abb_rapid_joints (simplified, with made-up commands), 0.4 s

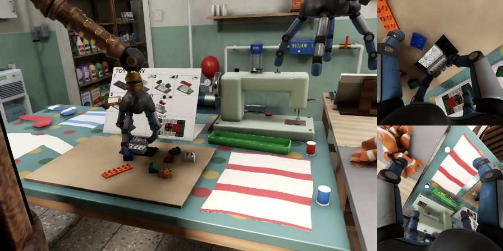R joints -40 47 84 97 -47 -99 -141, 648 -362 1102, 0 0 -100, 0 100 0, 195, tips 0 -110 179, 109 0 179, 0 109 179, -109 0 179. L joints 40 55 -125 71 61 -51 -25, 587 217 816, -2 0 -100, -22 98 0, 58, tips 0 38 178, 115 0 177, 1 -39 178, -115 0 177. Torso joints 677. Camera -168 -441 1225, 81 48 -35, 49 -87 -5
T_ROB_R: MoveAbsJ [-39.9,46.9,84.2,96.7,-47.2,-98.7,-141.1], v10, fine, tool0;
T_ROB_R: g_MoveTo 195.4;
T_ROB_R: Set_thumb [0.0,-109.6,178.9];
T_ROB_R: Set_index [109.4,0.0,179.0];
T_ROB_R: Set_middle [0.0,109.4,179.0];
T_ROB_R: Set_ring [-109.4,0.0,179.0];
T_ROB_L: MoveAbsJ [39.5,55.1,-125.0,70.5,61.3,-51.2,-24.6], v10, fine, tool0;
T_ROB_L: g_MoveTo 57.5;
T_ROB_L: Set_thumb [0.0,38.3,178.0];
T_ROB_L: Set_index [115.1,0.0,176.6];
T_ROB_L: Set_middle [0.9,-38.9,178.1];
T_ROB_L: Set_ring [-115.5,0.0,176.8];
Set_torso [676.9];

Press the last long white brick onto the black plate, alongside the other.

T_ROB_L: MoveAbsJ [39.0,53.9,-124.9,68.8,60.8,-50.3,-25.0], v40, fine, tool0;
T_ROB_L: g_MoveTo 42.5;
T_ROB_L: Set_thumb [0.0,22.4,171.5];
T_ROB_L: Set_index [115.2,0.0,176.6];
T_ROB_L: Set_middle [0.8,-16.7,169.0];
T_ROB_L: Set_ring [-115.6,0.0,176.7];
